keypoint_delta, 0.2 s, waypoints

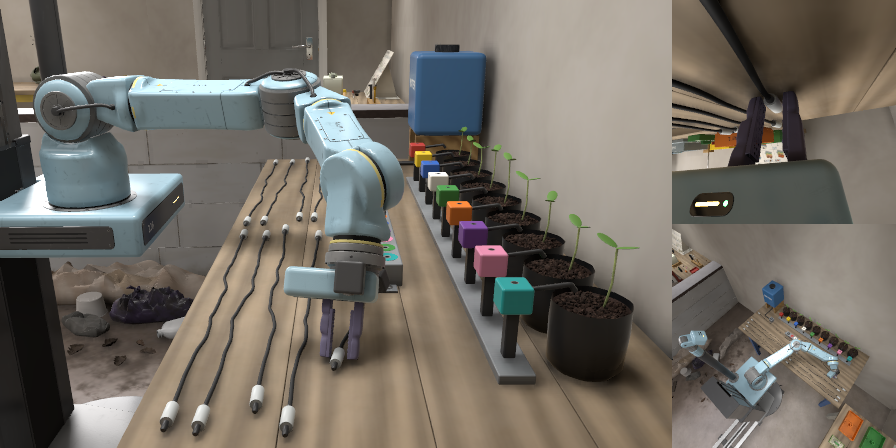R 12 344 596, -9 88 -46, 98 1 -18, 19. Base. Camera 359, 0 31 95, 100 1 0

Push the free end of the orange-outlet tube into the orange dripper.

R499500500519500497481500503
